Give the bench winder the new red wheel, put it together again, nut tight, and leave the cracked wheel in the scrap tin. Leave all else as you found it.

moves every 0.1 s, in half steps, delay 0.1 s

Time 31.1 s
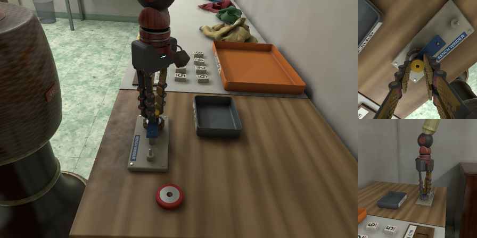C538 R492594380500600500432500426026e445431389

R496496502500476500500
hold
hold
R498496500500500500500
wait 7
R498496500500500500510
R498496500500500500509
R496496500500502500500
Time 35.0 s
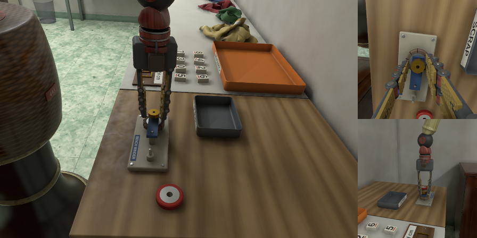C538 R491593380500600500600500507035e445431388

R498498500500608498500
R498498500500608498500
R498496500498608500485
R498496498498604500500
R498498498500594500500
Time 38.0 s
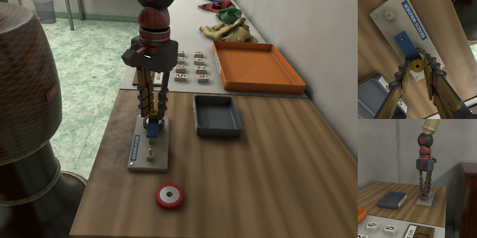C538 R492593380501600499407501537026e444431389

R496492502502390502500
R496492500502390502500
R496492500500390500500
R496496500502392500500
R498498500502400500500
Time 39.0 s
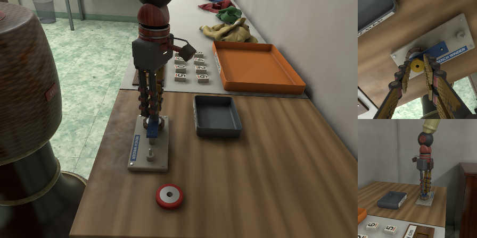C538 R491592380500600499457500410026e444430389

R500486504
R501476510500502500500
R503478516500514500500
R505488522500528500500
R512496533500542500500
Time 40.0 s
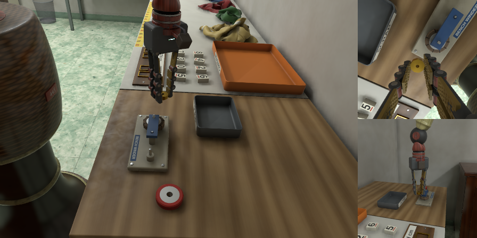C538 R497589397500600500413500451026e444429398

R512504537500556500500
R510508525502548500500
R505514520502542500500
R503522518500538500500
R503540516500544498500
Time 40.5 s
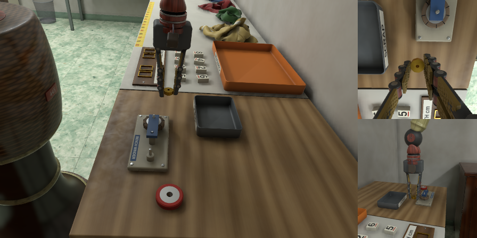C538 R500592406499600500400499496026e448432403

R503552512500550498500
R498550504500546500500
R500536500500534500500
R496524498500518498500
R496514498500506498513
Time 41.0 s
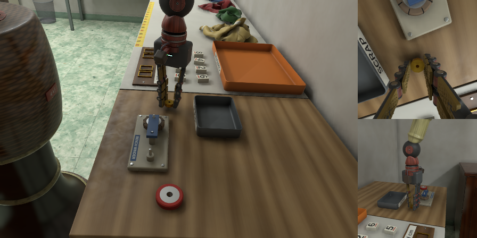C538 R501605408499600500406499533026e455441405

R498504498
hold
hold
hold
hold
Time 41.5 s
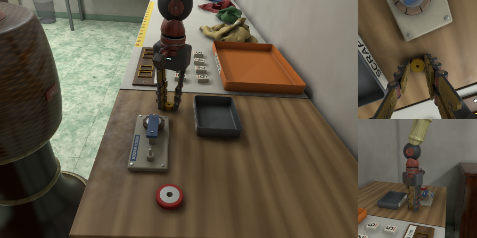C538 R501606408500600500406500534033e456442406

hold
hold
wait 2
R498482498500502500500
R498466498500506500540
R500452498500520500540
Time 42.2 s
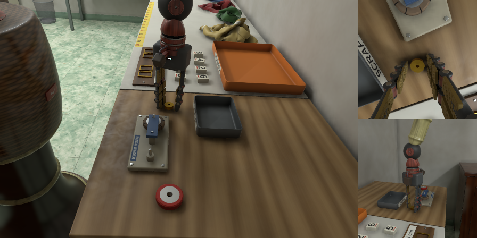C538 R501605408500600500406500534039e455442406

R498446496500536500540
R495444490500546500540
R493448482500550500540
R493460476500542500540
R492474472500534500540
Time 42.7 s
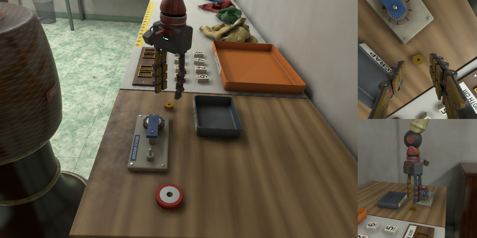C538 R501593407500600500419500559050e448432404

R489486459500540500532
R484490441500548500500
R475494419500558500500
R472494406500562500500
R474496409500558500500
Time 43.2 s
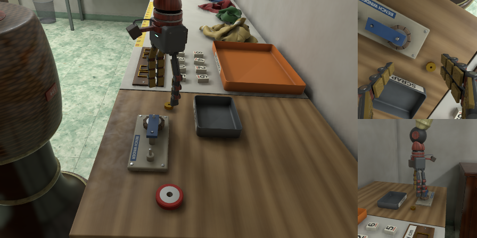C538 R497588393500600500456500590095e444428396

R477498423498550502500
R483500449498538502500
R490504471498524500500
R495520482498512500500
R495534486
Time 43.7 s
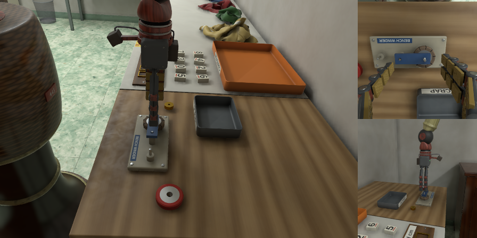C538 R492589375500600501496499600095e442428386

R496538492
R498530498
R498514500
hold
hold
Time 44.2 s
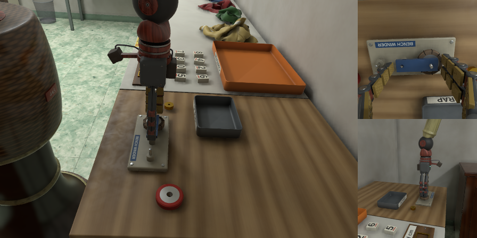C538 R492597373499600500498500600095e447434384

hold
hold
hold
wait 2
R498498502
hold
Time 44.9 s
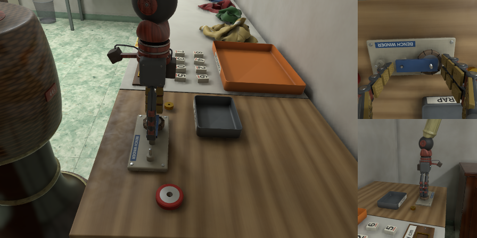C538 R492597373500600500498500600095e446434384

hold
hold
R498496498500500500483
hold
hold
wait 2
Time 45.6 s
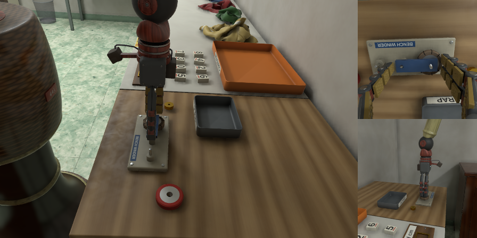C538 R491597373500600500498500600094e447434384

hold
R498498502
hold
R498490502500500500492
R498474502
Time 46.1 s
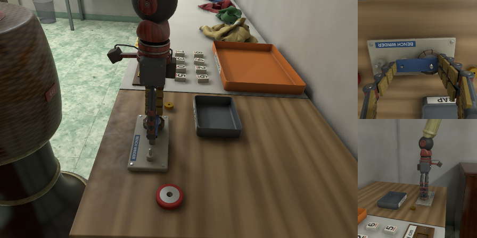C538 R491597373500600500498500600083e446434384

R502460502
R508454502
R528464502
R552482501500500500500
R566504500500500500504
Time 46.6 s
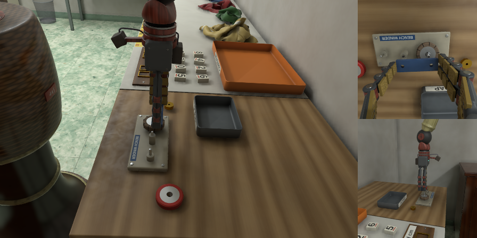C538 R494589373500600500498500600083e443429385

R566524500
R550542501
R528560500
R508562500
R500550500
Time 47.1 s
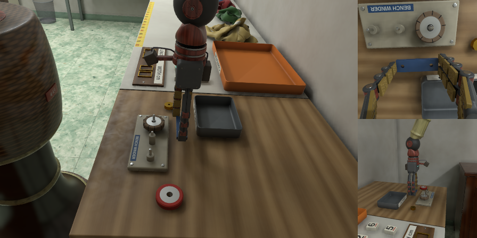C538 R510600374499600500498500600083e454440385

R498532500
R496520500
R496510500500500498512
hold
R498496500500500500500
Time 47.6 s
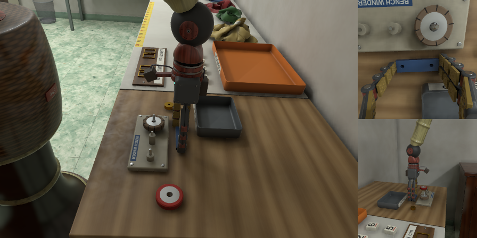C538 R510607374500600500498500600087e458447384

hold
hold
hold
R498480498
R498460498500500500470
R496436500
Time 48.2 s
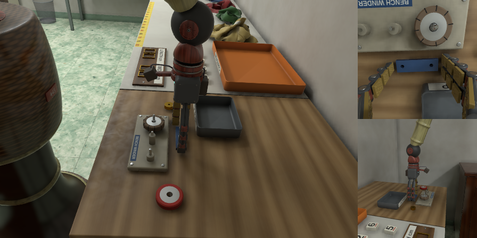C538 R510607374500600500498500600095e458446384

R488424505
R473428510
R453446517
R435470522
R429490524
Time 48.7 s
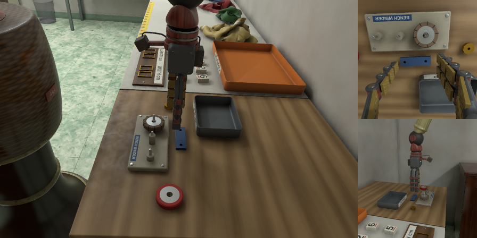C538 R504590376500600500498500600074e447432387

R439512520
R461526512
R482540507
R494546502
R498540500
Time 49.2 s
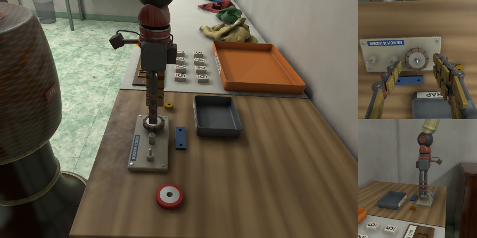C538 R492592380500600500498500600065e445431389

R498526498
R494512498
hold
R498496500
hold
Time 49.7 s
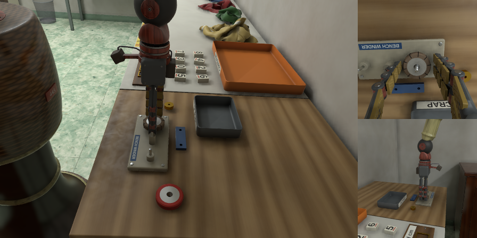C538 R491601380500600500498500600065e449436388

R500498500500500500484
hold
hold
hold
hold
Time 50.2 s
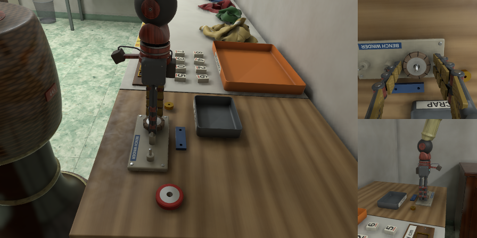C538 R491601380500600500498500600063e449436388

hold
hold
hold
R498494502500500500493
R498482502500500500504
R498466502
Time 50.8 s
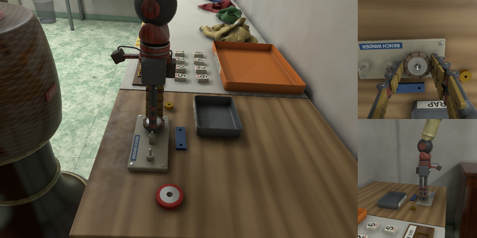C538 R491601380500600499498501600054e449436388

R498448502
R500438502
R516444507
R537460512
R563480520
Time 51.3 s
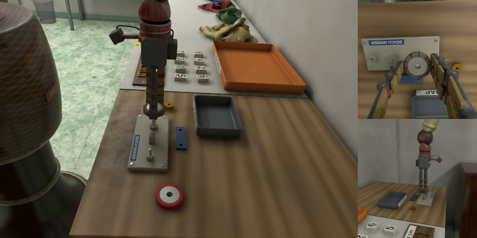C538 R493589381500600500498500600054e442428390

R584494527
R594500532
R596500534
R594500534
R592500532
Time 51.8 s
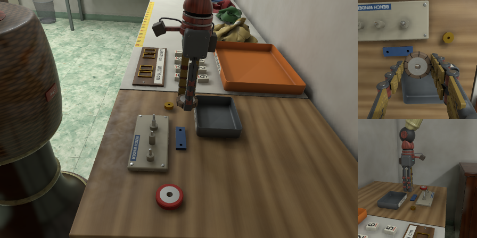C538 R515587388499600499498501600054e452434394

R582506529
R567514522
R541524513
R516528505
R502518500
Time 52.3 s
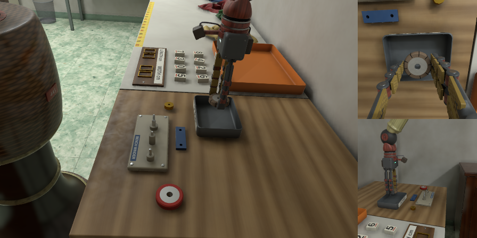C538 R535590396499600499498501600054e463446398

hold
hold
hold
hold
hold
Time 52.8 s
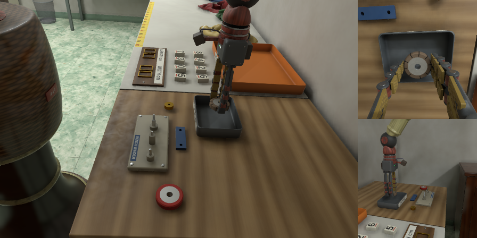C538 R536594396500600500498500600054e464447398

R498496496
hold
hold
hold
R498514500
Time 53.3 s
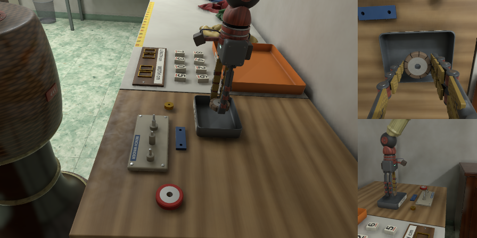C538 R536594396500600500498500600054e464447398

R498534500
R498546498
R498542498
R496528498
R496514498500500498512
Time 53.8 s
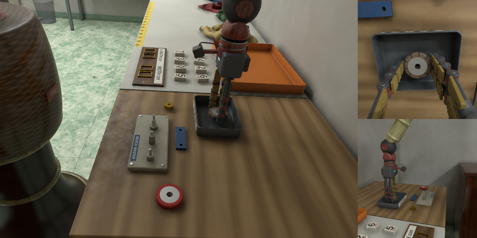C538 R536603396499600500498500600054e468454398

R498504498
hold
hold
hold
hold
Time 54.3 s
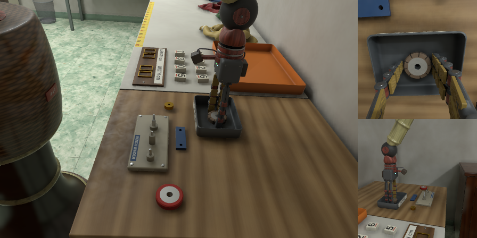C538 R536606396500600500498500600063e468455398

hold
hold
R498476498
R498454498
R495432488
R486428475
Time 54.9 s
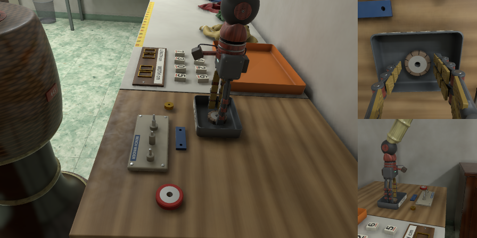C538 R536601396500600500498500600066e467452398

R477442451
R463466428502500502508
R456486411
R454494405500500500500
R454498403
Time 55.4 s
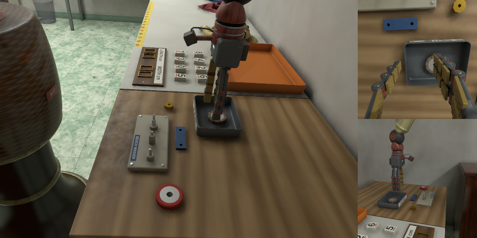C538 R529589381500600501498499600066e459442390

R454496405
R452498405
R452498405
R454496405
R454496405
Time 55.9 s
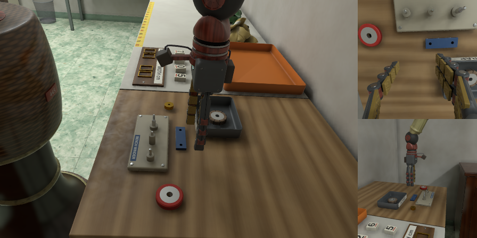C538 R516589355500600500497500600074e453439375

R454498407
R456502411
R466516430
R477532453
R489540479
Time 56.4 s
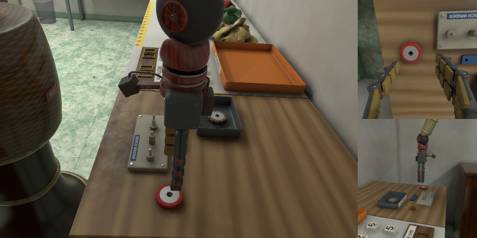C538 R506590332500600500498500600074e447440362

R496536494
R498520502
hold
R496496502
hold
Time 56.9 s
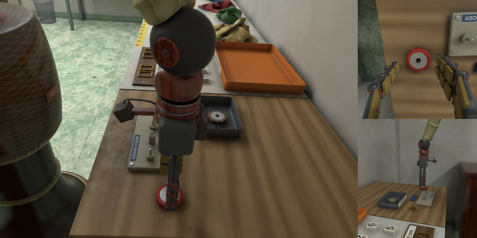C538 R504599327500600500498500600074e449445359

hold
hold
R500496504
R498496506
hold
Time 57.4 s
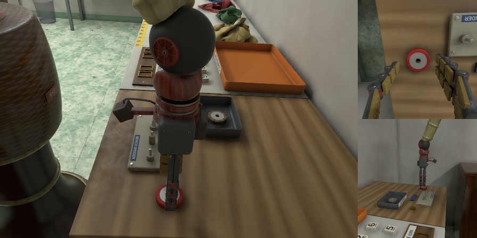C538 R504599327500600500498500600074e449445359

hold
hold
R500512502500500500492
R500528504
R498532504
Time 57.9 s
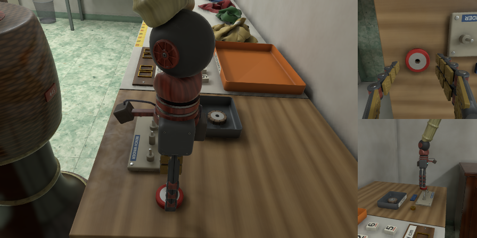C538 R504601328500600500498500600074e450446359

R498524502
R498512500
hold
hold
hold
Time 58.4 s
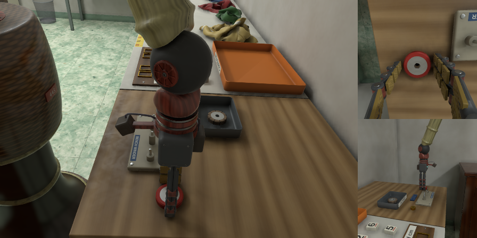C538 R504606328500600500498500600066e452450357

hold
R498496502
hold
hold
R498496502500500500483
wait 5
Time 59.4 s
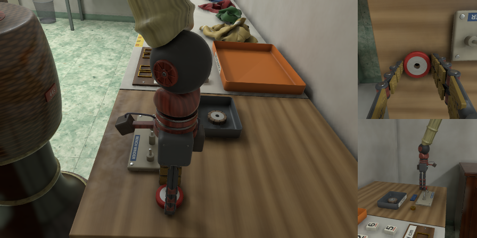C538 R504606328500600500498500600055e452450358

hold
R498496502500500500493
R498486502500500500504
R498466502
R498440504
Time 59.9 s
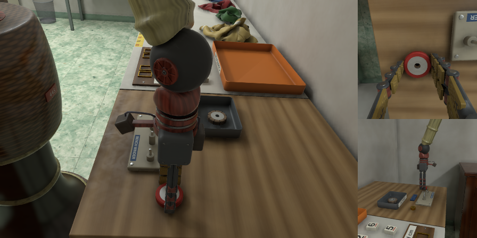C538 R504605328500600500498500600054e452450358

R497420508
R492422527
R487442553
R481468579
R476486596
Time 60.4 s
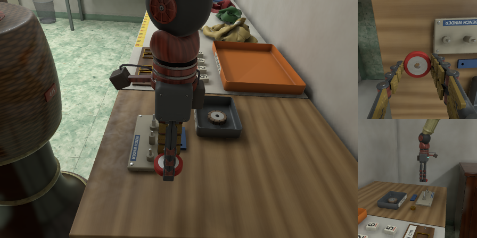C538 R502588336500600500498500600054e445437364

R474496604
R472496604
R472496604
R472496604
R474498598
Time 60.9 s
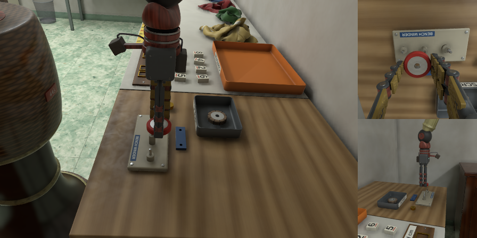C538 R495587364500600499498501600054e442430379

R479498583
R486504559
R490516531
R495518510
R498508502
